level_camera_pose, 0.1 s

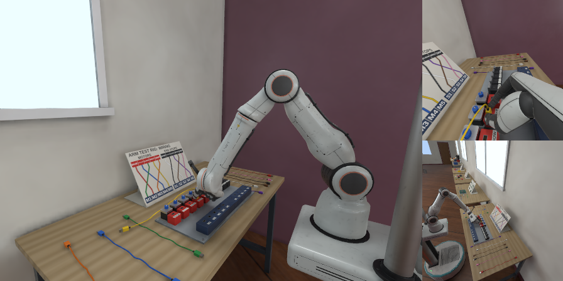R -57 462 943, -51 73 45, 66 -1 75, 5, tips 20 47 176, 23 83 178, 10 64 89, -14 62 79, -32 59 72. Base. Camera 533, 0 19 98, 100 -2 0
R486615486449573545566499575005t500500500i500500500m500500500r500500500l500500500 B500500500

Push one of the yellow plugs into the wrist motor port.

R488610484449573545566499575008t500498500i499502500l501500500
